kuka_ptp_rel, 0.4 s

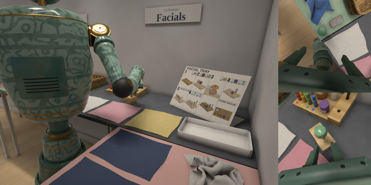R joints -44 10 46 133 76 -74 -8, 220 -447 87, 61 1 -79, 2 -100 0, 36. L joints 95 25 -94 122 121 -104 129, 343 59 227, 0 0 -100, 0 -100 0, 110. Torso joints 377. Base. Camera -855 -193 448, 91 -26 -31, -27 -96 1

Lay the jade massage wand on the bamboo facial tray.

R: PTP_REL {A1 0.40, A2 0.00, A3 -0.25, A4 -0.28, A5 -0.35, A6 0.21, A7 -0.19}
